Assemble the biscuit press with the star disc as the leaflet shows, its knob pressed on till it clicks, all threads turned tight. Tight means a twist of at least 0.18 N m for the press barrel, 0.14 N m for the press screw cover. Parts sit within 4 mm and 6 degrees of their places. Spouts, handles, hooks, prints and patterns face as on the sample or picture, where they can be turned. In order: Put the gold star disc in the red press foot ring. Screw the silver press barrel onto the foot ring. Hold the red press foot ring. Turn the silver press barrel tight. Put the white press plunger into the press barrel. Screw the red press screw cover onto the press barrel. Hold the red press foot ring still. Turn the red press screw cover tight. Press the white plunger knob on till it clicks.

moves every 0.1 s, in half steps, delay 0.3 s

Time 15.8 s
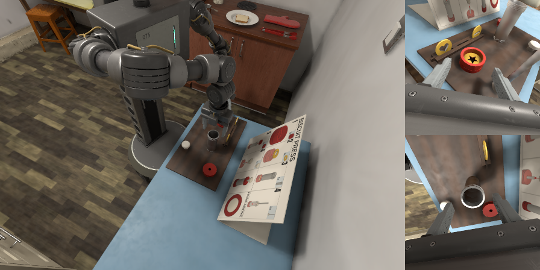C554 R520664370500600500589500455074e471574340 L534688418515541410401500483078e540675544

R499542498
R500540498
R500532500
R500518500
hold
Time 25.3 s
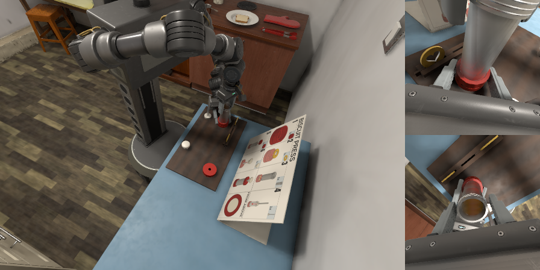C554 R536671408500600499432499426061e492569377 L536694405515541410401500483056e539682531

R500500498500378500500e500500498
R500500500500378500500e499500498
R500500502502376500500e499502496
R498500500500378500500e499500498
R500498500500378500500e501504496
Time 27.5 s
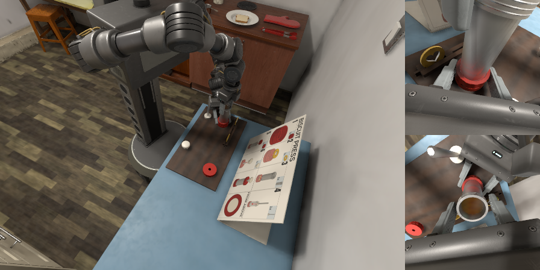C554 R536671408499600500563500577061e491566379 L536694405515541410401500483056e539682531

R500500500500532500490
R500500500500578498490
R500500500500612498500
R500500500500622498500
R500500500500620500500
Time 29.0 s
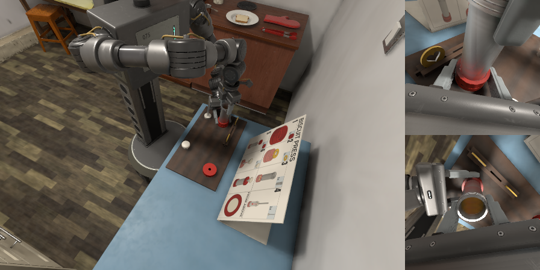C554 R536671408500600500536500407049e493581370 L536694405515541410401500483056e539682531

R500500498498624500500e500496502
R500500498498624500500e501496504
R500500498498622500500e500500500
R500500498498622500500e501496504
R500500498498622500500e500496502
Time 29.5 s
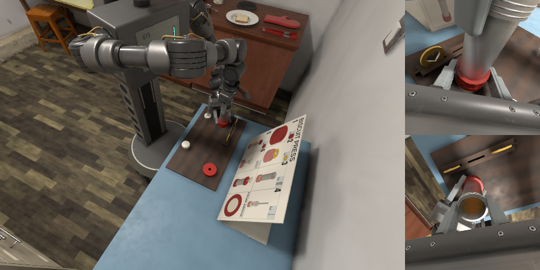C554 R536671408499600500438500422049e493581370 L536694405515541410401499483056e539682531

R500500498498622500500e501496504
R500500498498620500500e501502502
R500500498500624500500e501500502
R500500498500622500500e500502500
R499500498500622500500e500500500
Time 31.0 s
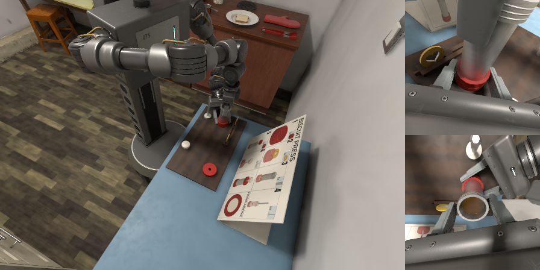C554 R536672408500600500521500598061e494584369 L536694405515541410401500483056e539682531

R498498500500378500500
R498500500500376500500
R500500498500378500500e496466517
R500500500500378500500
R500498500500376500500
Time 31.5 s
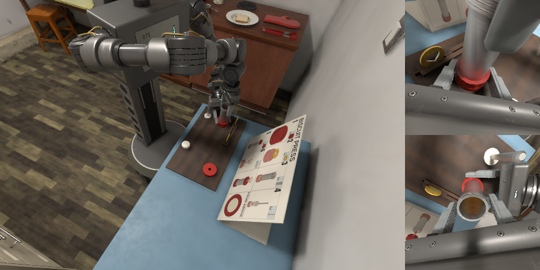C554 R536672409499600500459500591061e493579371 L536694405515541410401500483056e538682531

R500500500500378500500
R500500498500378500500
R500500500500378500500e497484512
R498498500500378500500e498496500
R500500500500380500500
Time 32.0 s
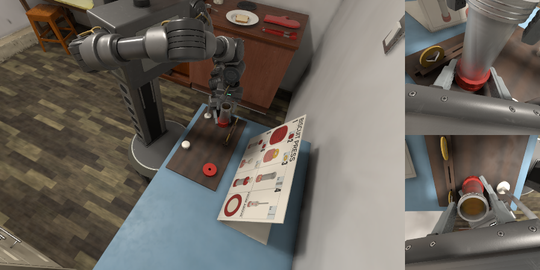C554 R536672408500600499401500511061e492572375 L536694405515541410401500483056e539682531

R500500500500378500500e500502498
R500500500500378500500e501508494
R500500502502376500500
R500500500500376500500e498496500
R500498500500376500500e500500500
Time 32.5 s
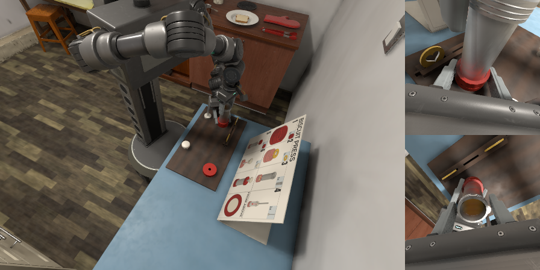C554 R536672408500600499440499420061e492570377 L536694405515541410401500483056e539682531

R500500500500378500500e500502498
R500500498500378500500e499502496
R498500500500378500500e500500500
R498500500500378500500e500500500
R500500500500376500500e500500500
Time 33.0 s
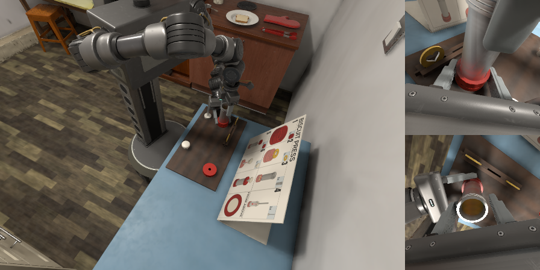C554 R536672408500600500539500408061e492570376 L536694405515541410401500483056e539682531

R500500500500378500500e500498502
R500500500500380500500e500500500
R498498500500378500500
R500500500500376502500
R500500500500378502500
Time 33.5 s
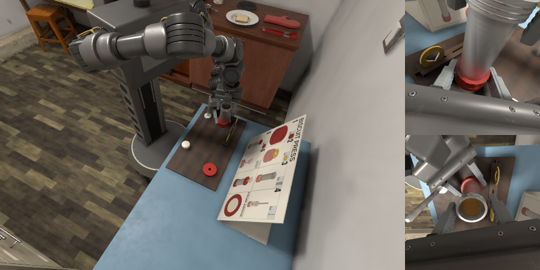C554 R536672408500600500599500486061e492570376 L536694405515541410401500483056e539682531

R500500500500410500500
R500498500500456500500
hold
R500500500
hold
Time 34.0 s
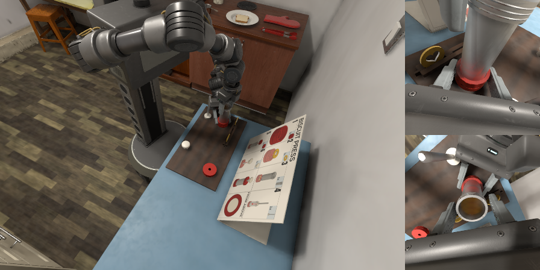C554 R536672408500600500567500574061e491566380 L536694405515541410401500483056e539682531

R498500500502500500460
R498500500502500500460
R500500500500500500460
R500500500500500500460
R500500500500500500490
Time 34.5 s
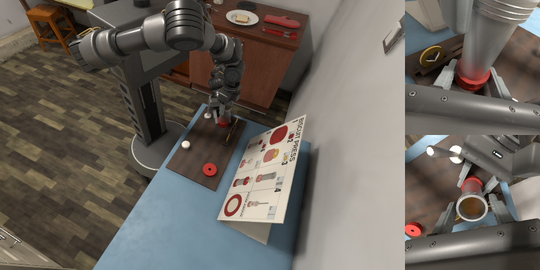C554 R536672408499600500563500578061e491566380 L536694405515541410401500483056e539682531

R500500500500502500490
R500500500500512500490
R500500500500544500500
R500500500500576500500
R500500500498594500500
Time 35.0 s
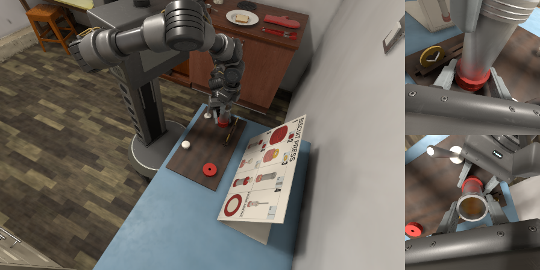C554 R536672408499600500564500577050e491566380 L536694405515541410401500483056e539682531

R500500500500598500500
R500502500500598500500
R500502500500598498500
R500502500500598500500
R502502500500596500500
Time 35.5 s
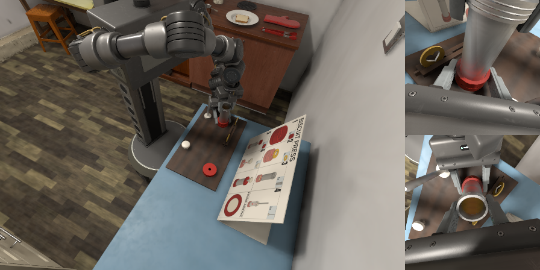C554 R536672408499600500598500521050e492570377 L536694405515541410401500483056e539682531

R502500500500590500500
R502502500500582498500
R502502500500570498500
R502500500500556498500
R502500500500542500500
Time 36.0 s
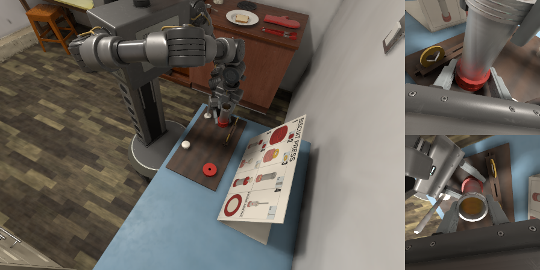C554 R536672408499600500583500444050e493576372 L536694405515541410401500483056e539682531

R502500500500532500500
R502500500500528500500
R502500500500528498500
R502500499500528498500
R502500499500528500500
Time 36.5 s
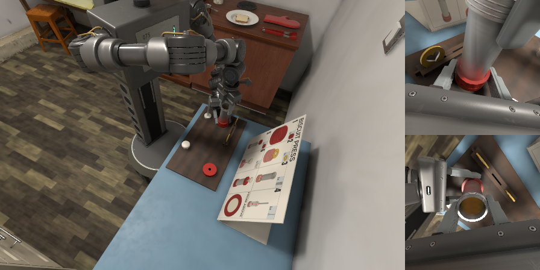C554 R536672408500600500554500416050e493579371 L536694405515541410401500483056e539682531

R502500499500528500500
R502500500500528500500
R500500498498522500500
R500500498498516500500
R500500498500512500500
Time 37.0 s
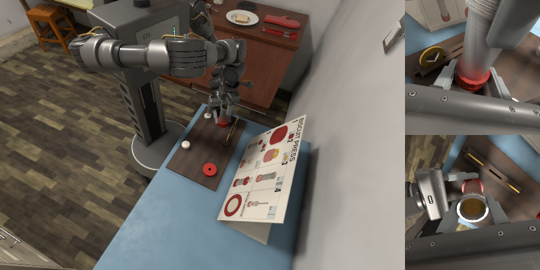C554 R536672408500600500534500406050e493581370 L536694405514541410401500484056e540681531

R500500500500510500500
R500500500500510500500
R500500500500512500500
R500500498500520500500
R500500498500526500500
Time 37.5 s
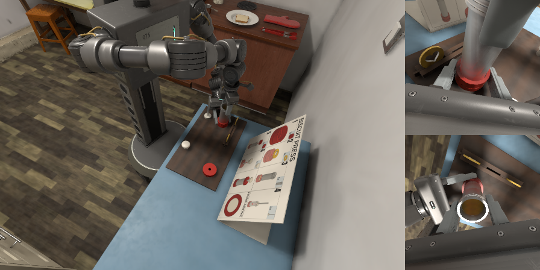C554 R536672408500600500523500403050e493582370 L536694405514541410401500484056e539681531

R500500500500494500500 L500500500500500500500
R500500500500486500500
hold
hold
hold
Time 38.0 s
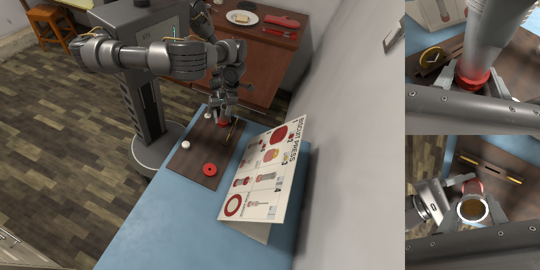C554 R536672408500600500518500402050e493582369 L536694405514541410401501484056e540681531

R500500500500496500514
hold
hold
hold
hold
hold
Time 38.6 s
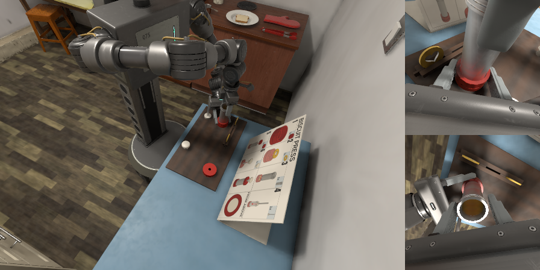C554 R536672408500600500520500402063e493582370 L536694405514541410401500485056e540681531

R500492500
R500474500
R498460500500498498500e488460499
R494456500504496493500e480450489
R489460501508490485500e470456465
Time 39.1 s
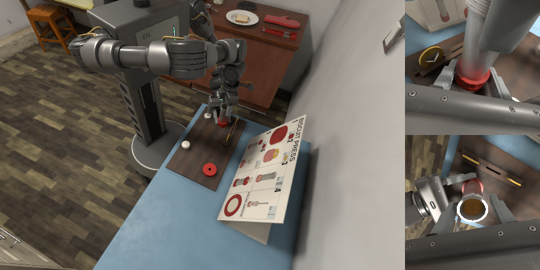C554 R536671408500600500521500402063e493582370 L536694405514541410401500485056e540681531

R483462504514482479500
R474464504520472470500
R466464506524466461500
R457466508528462454477
R448474509531458452500
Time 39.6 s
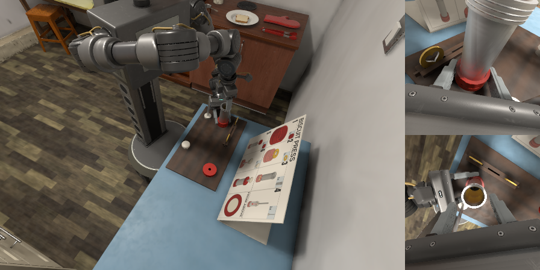C554 R534661409510599507530503405063e488573364 L536694406514541410401500485056e540681531

R444486508531456452500
R442500508531458452500
R446508509528462456500
R452512508524468461500
R463512507520474470500
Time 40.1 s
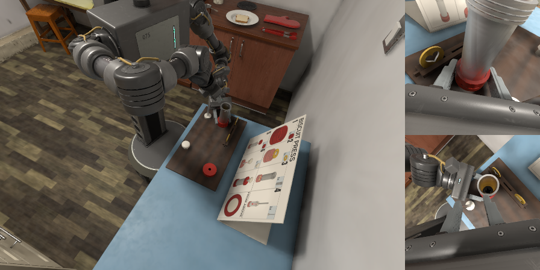C554 R522655411539584538562506422040e468579335 L536694405514541410401500485056e540681531

R474510504514482479500
R485506502507488487500
R493502502503494495500
hold
hold
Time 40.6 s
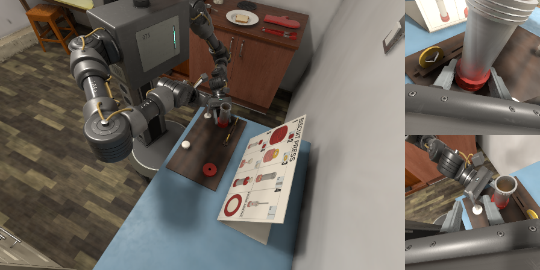C554 R513657412548563561579499439040e448604317 L536694405514541410401500485056e540681531

hold
R506510508
R514518518
R522528526502500500500
R525530531e538522520
R524530529501502502500e536522520
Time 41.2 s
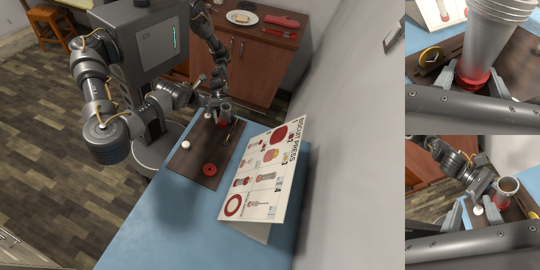C554 R512658413548562562580499440040e446607317 L536694405514541410401500485056e540681531

R519524523e530520518
R511514513e516516510
Re505506503
hold
R498500500500500500460
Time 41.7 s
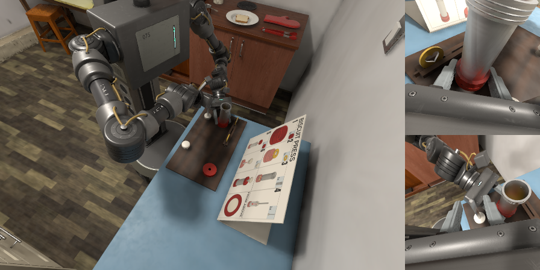C554 R518664419547562563580500439040e455612322 L536694405514541410401500485056e540681531

hold
hold
hold
hold
hold
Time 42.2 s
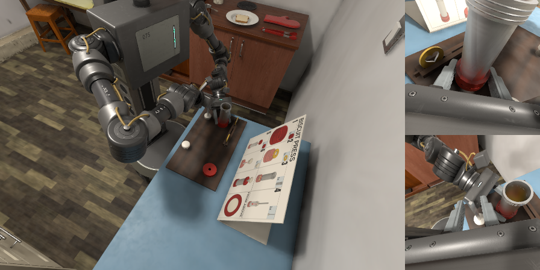C554 R518665420548562562579500439024e455613322 L536694405514541410401500485056e540681531

R500496500
R502480500500502500500
R505458503500504500500
R518430509500514500500
R531410514500522500500e541406525
R541394519500530500500e546378537
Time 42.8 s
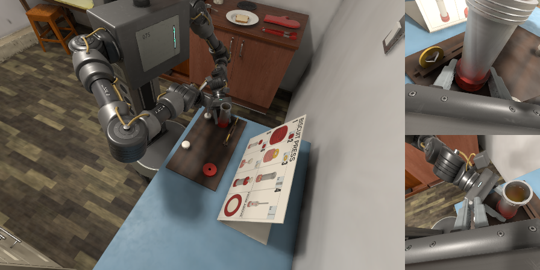C554 R518664420548562562579500439009e455612322 L536694405514541410401500485056e540681531

R544388524500532498500
R544396513502532499500
R543412494500532498500
R546444458500534498500
R546474431500532500500
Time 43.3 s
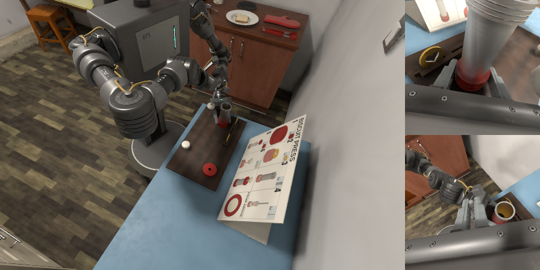C554 R525643423558562552567500425009e464589329 L536694405513541410401500485056e540681531

R538498425500526500500
R528504437500518500500e481500485
R515504467500510500500
R505500489
hold
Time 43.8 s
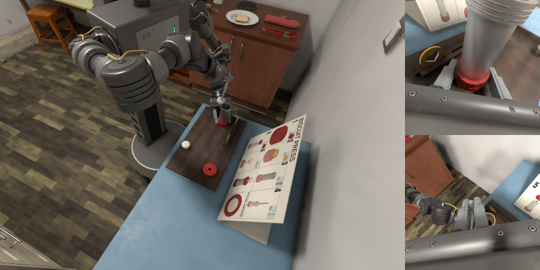C554 R536630413570562535545500411009e464575332 L536694405514541410401500485056e540681531

hold
hold
R498502500
R498506500
R496510499
R496510499
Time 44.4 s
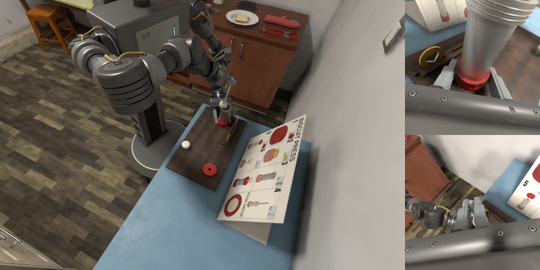C554 R538631409572562532541500409009e462575332 L536694405514541410401500485056e540681531

R497512497
R499512498
R500512500
R500508500
R500500500
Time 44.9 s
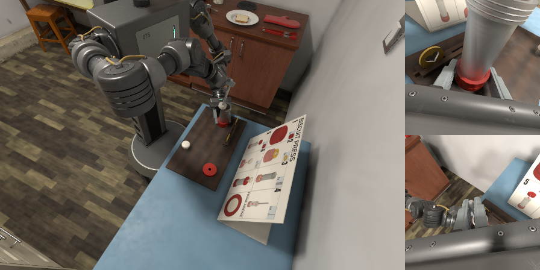C554 R537633409572562532541500409009e462577331 L536694405514541410401500485056e540681531

hold
hold
hold
hold
hold
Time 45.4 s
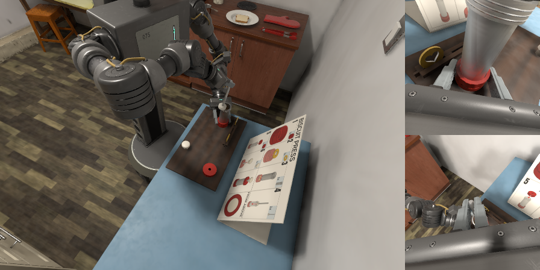C554 R537634409572562532541500409009e462578331 L536694405514541410401500485056e540681531

R500492500500500498500
R500486502501500496500
R501488502505500489500
R501494502506500483500
R501498502509500482500
R502498500508500484500
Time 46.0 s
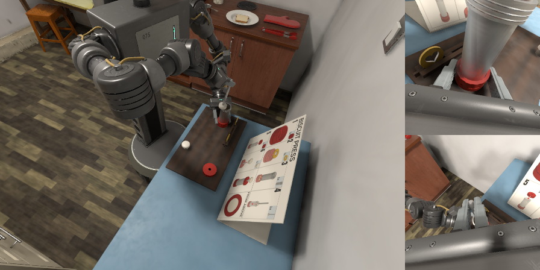C554 R537632409573561533541500409009e462577330 L536694405514541410401500485056e540681531

R502498500505500489500
hold
hold
R500500502
hold
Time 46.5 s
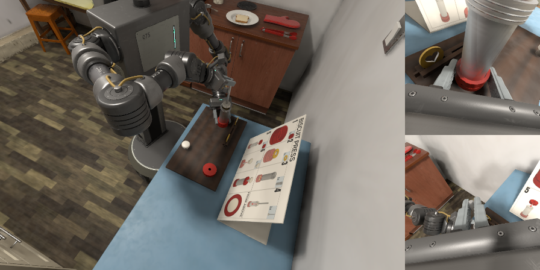C554 R538632409579549536541500409009e460587326 L536694405514541410401500485056e540681531

R500506500
R498514500
R498530500
R498546501
R500568500
R500586500e498596491
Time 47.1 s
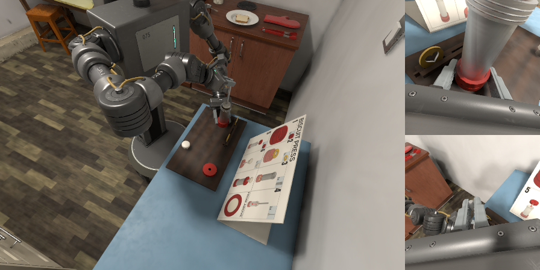C554 R538633409579549536541500409009e460589326 L536694405514541410401500485056e540681531

R500594500e491608496
R500590500e485604494
R500570500
R498548500
R498526500
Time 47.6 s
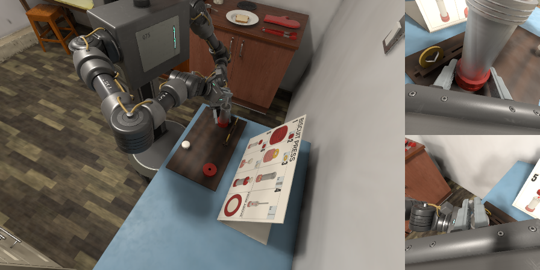C554 R538650410579549536541500409009e460608324 L536694405514541410401500485056e540681531

hold
hold
hold
R500502500500500500522
hold
